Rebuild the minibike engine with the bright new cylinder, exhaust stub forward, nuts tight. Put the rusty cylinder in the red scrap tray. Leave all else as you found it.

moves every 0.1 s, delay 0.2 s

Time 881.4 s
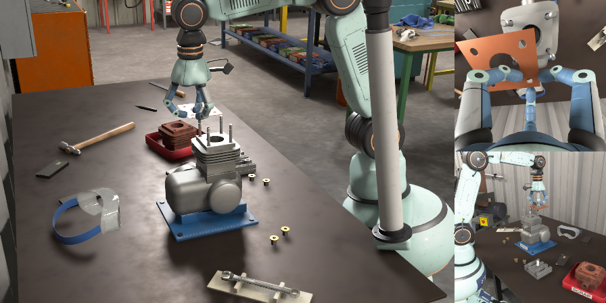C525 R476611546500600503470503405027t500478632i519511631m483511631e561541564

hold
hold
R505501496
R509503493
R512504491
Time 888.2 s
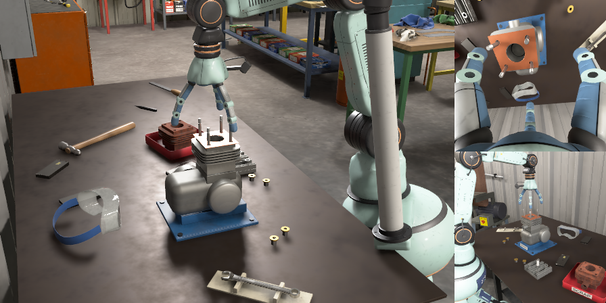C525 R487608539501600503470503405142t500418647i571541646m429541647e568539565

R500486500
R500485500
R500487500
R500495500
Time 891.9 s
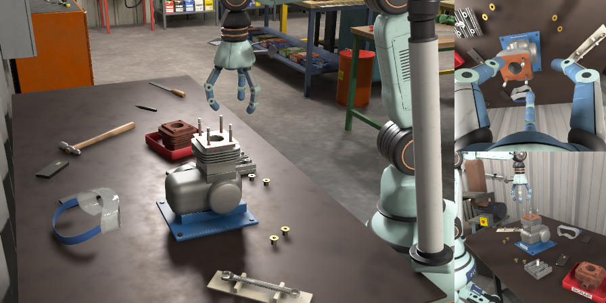C525 R502600541501600502472502404080t500446647i539523647m462522647e588538547

R501505526500499500500t500512500i489494500m511494500
R500504526t500512500i489494500m511494500
R499504525t500512500i495497500m505497500
R500504525501499500500t500512500i495497500m505497500
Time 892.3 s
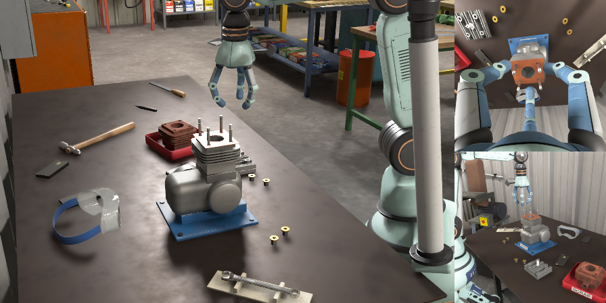C525 R503602554500600501474501403050t500460647i526515647m475514647e589538547

R501504525t500512500i496498500m503498500
R501505525500499500500t500502500i495497499m504498499
R500505525t500504498i491495497m508495497
R499505525500499500500t500502499i497498499m502499499
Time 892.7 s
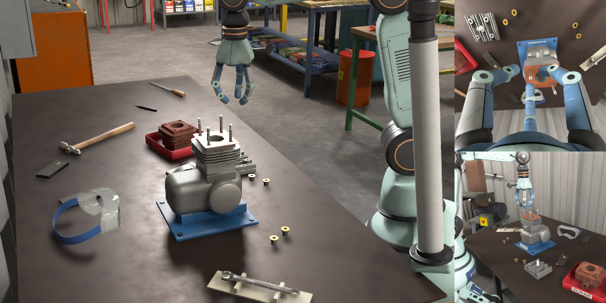C525 R503604565500600502475502403031t500475647i520512647m481511647e588538548

R500506524t500507499i495497498m505497498
R500508524501499501500t500509497i493496496m507496496
R500509523t500499501i502501501m498501501
R500510522500499500500t500499501i506503502m495503502
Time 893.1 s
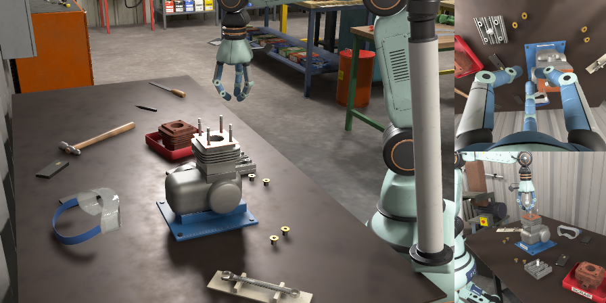C525 R503607575500600501476501403020t500479646i514508645m486508645e586539549

R500512520
R500513518500499500500t500500501
R501508511
hold
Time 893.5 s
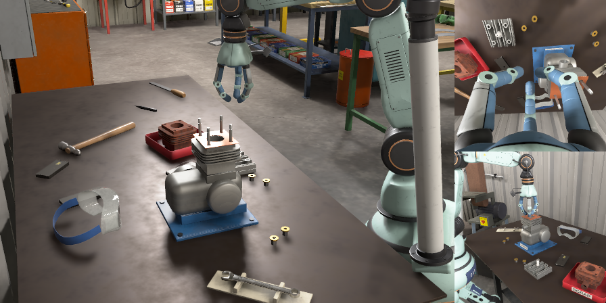C525 R503612585500600501478501403025t500479646i517510646m483510646e583540551

R500500500501500500500
hold
R500501501
R500507507
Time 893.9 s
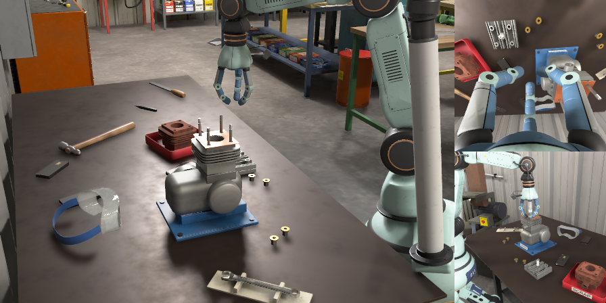C525 R503613587500600502478502402026t500479647i518510646m482510646e583540552

R500514514500499500500
R500518517
R500520516500499500500
R500520515
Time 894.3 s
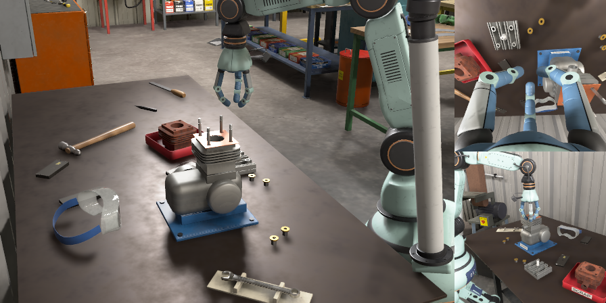C525 R504616590500600502479502402026t500479647i518510646m482510646e581540553

R500520515
R501521515500499500500
R500521515
R500521516500499501500
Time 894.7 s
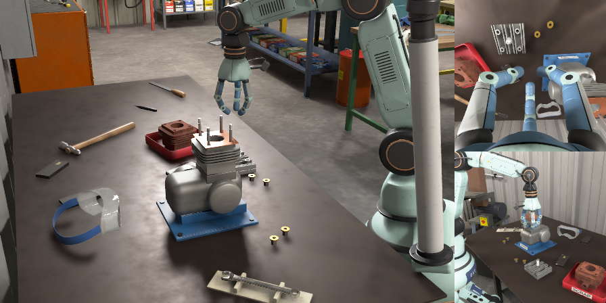C525 R504626597500600501480501402026t500479647i518510646m482510646e577542556

R500521515
R501521515500499500500
R500520515
R500521515500499500500
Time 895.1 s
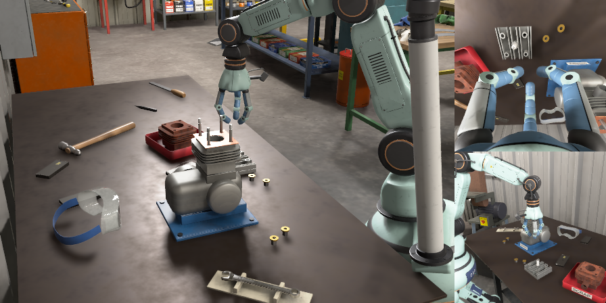C525 R504634603500600501481501402026t500479647i518510646m482510646e574544559

R500520515
R500520515
R500521515501499501500
R500522512
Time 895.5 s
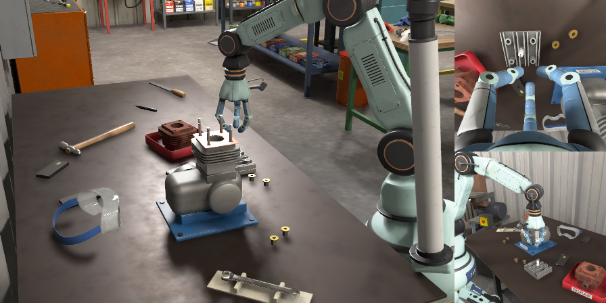C525 R504643610500600500483500402026t500479647i518510646m482510646e569547563

R500522509500499500500
R500521505
R500516502
R501509500
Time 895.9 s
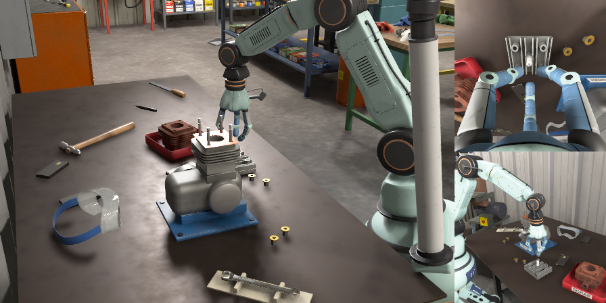C525 R504653615500600501484500401026t500479647i518510646m482510646e565550568

hold
hold
R500500500500499500500
hold
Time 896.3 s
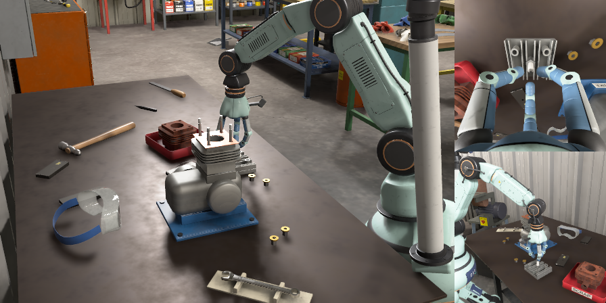C525 R504657616499600501484501401026t500479647i518510646m482510646e564551569

hold
hold
R500506499
R500511499
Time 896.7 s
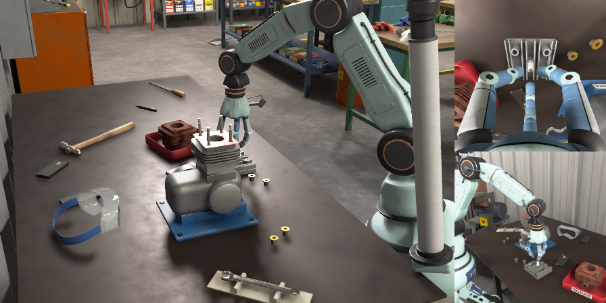C525 R504657616499600501485501401026t500479647i518510646m482510646e564552569

R500513500
R500513500
R500512500
R500510500
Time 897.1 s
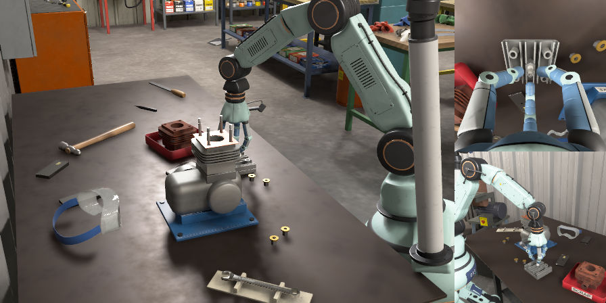C525 R504662616500600501485500401026t500479647i518510646m482510646e563553570

R500506500
hold
hold
Rt500505500i496498500m503498500
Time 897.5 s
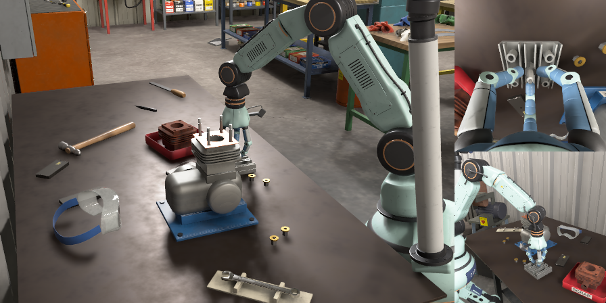C525 R504665616500600501485500401026t500479647i518510646m482510646e561554571

hold
Rt500505500i496498500m503498500
Rt500505500i496498500m504498500
Rt500505500i496498500
Rt500505500i496498500m504498500
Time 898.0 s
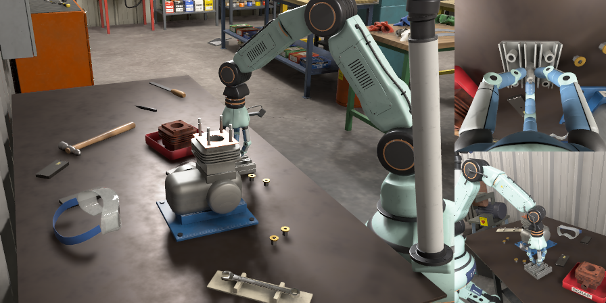C525 R504665616499600501485501401017t500485647i514508646m485508646e561554571

Rt500505500i496497500m504498500
Rt500500499i496497500m504498500
Ri500500499m504498500
Rt500509496i491495495m508495496
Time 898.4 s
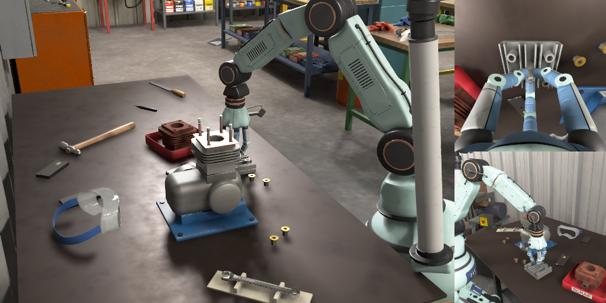C525 R504665616499600501485501401010t500487647i511506648m489506647e561554571

Rt500517492i483490488m516491489
Rt500519491i479488486m519489486
Rt500515492i483490489m515491489
Rt500513493
Ri483489489
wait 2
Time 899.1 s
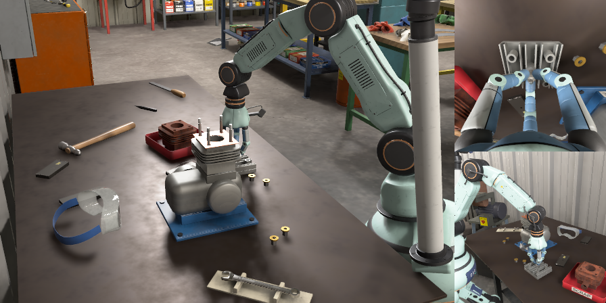C525 R504665616500600501485501401007t500490646i510507646m490506646e561554571

hold
hold
hold
R499499501
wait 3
R500493499
R500485498
R498473493t500514492i483488488m517490488
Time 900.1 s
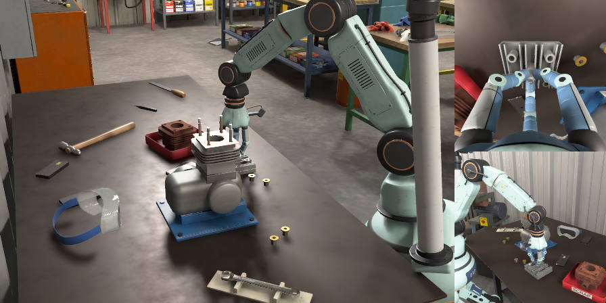C525 R504665616500600501485500401007t500490646i510507646m490506646e561554571

R496462488t500515492i482487487m518489488
R494455483t500517491i479486485m520488486
R492450480t500518489i477485483m522487484
R492450480
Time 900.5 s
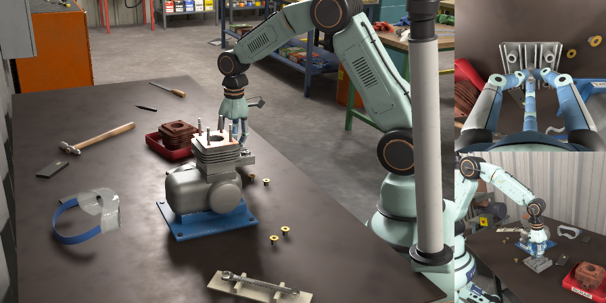C525 R503655613499600501485501401007t500490646i510506646m490506646e565551567

R492449480
R493450480
R492449479
R492450479
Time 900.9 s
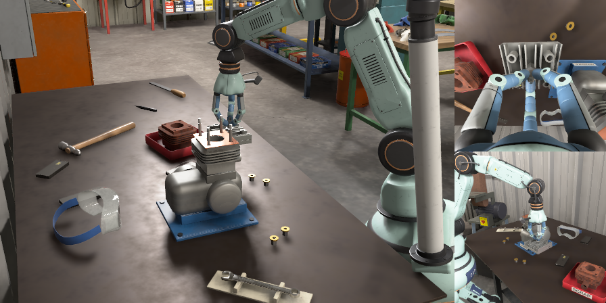C525 R500634605499600501485501401006t500490646i510506646m491506646e571546561

R492451480
R491452477
R490456472
R487463464
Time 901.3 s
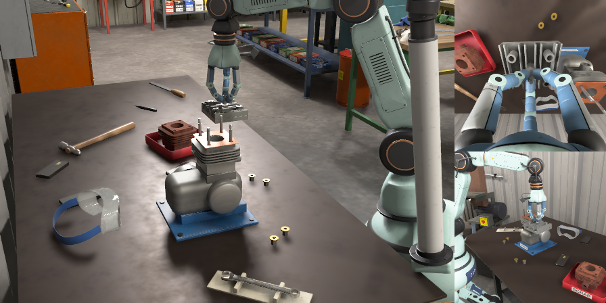C525 R496612596499600501485501401006t500490646i510506646m491506646e574543556

R484472458
R483482454
R482489452
R483495454
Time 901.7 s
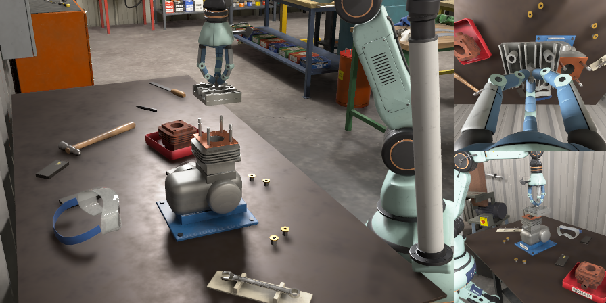C525 R490596581499600501485501401006t500490646i510506646m491506646e573543553

R485500461
R491507477
R497512492
R501509500
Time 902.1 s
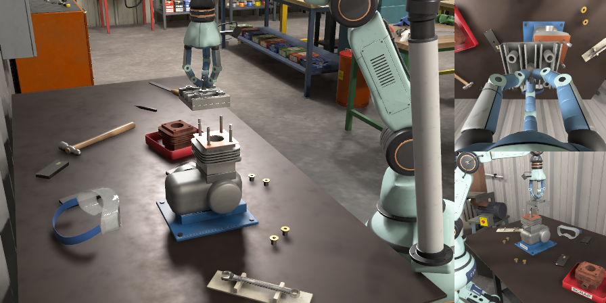C525 R482594561499600501485501401006t500490646i510506646m491506646e568545550

hold
hold
hold
hold
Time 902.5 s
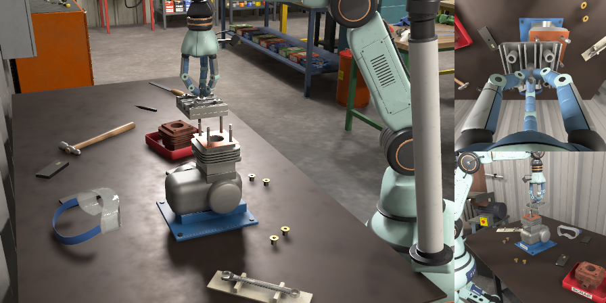C525 R482598559499600501485501401006t500490646i510506646m491506646e568545549

hold
hold
R503500497500500499500
R506501494
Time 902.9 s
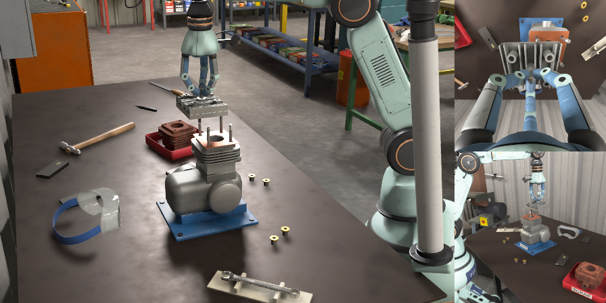C525 R482598559499600501485500401006t500490646i510506646m491506646e568545549

R508501491500501499500
R509501491
R508501491501501500500
R508501491
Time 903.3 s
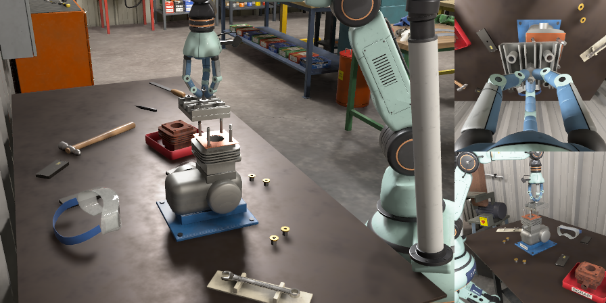C525 R484599557500600501484501401006t500490646i510506646m491506646e570544549

R508501490500501499500
R509501490
R508502491
R507502493500501499500
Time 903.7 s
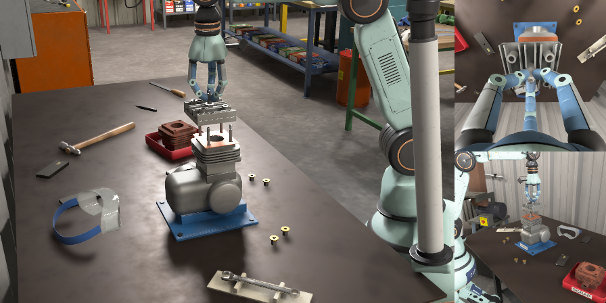C525 R487600553501600502483502402006t500490646i510506646m491506646e573542547

R504503496
R501503498
R500503500
R501503500
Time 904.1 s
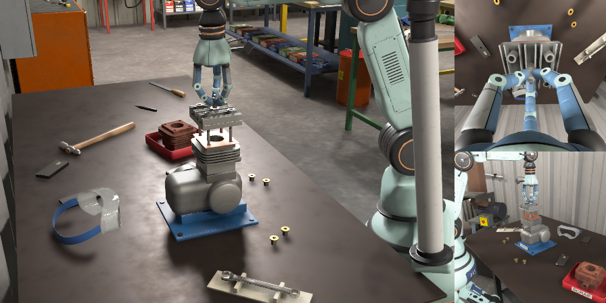C525 R490601550502600502482502402006t500490646i510506646m491506646e575542547

Rt501517490
hold
hold
R500503500
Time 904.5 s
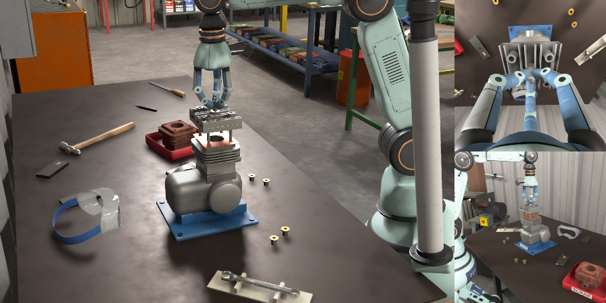C525 R490603550502600501482502402006t500490646i510506646m491506646e576541547

R500508500
R500511500
R500511500
R500511500
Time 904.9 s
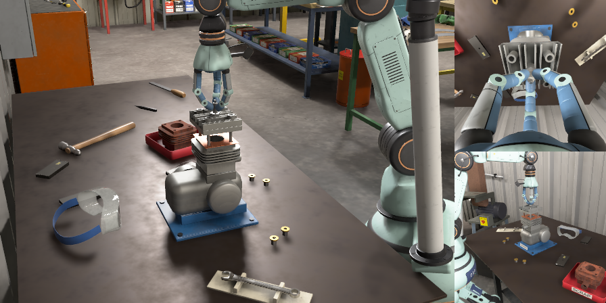C525 R490605550502600501482502402006t500490646i510506646m491506646e576542547

R500510500
R500508500
R500507500
R501505500
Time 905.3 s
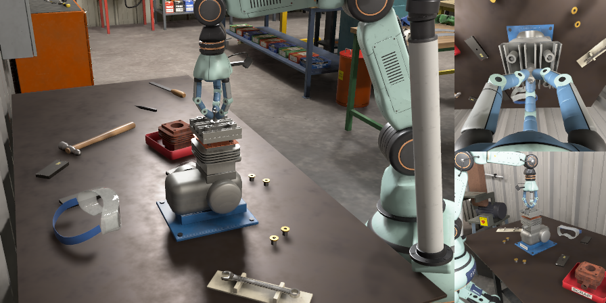C525 R490610550502600501482502402006t500490646i510506646m491506646e575542547

R501503500
R500501500
hold
hold
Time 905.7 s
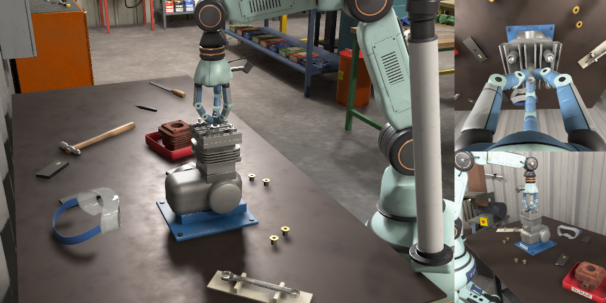C525 R490613550502600501482502402006t500490646i510506646m491506646e575542547

R500501500t500509496i488492493m512492493
Rt500501500i499500500m501500500
Rt500498500i502501500m498501500
Rt500496500i503502500m497502500
Rt500490499i507504499m492504499
Rt500490500i508504500m491505500
Rt500493500i505503500m494503500
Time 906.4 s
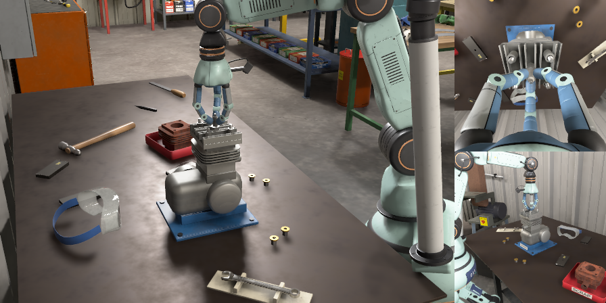C525 R490613550502600501482502402012t500487647i513508647m488508646e575542547

Rt500498500i502501500m498501501
hold
hold
R500494500t500498500i501501500m498500500
R501487500
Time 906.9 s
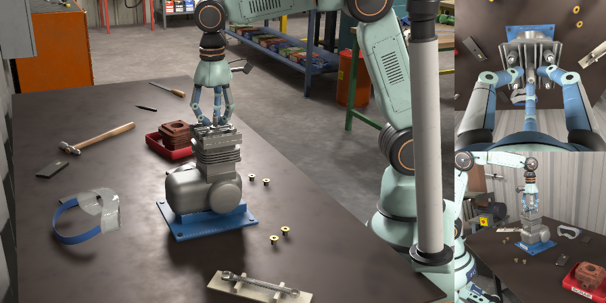C525 R490613550502600501482502402027t500479646i518511646m482511647e575542547

R502480498
R506478493
R518485480
R530496468
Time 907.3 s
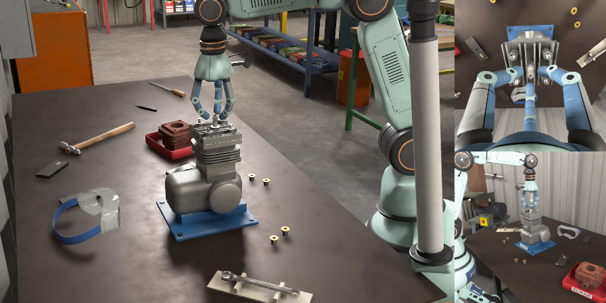C525 R491607549502600501482502402030t500477646i519512646m480511646e577541547

R536503462500500501500
R536507461
R534512463
R532519466
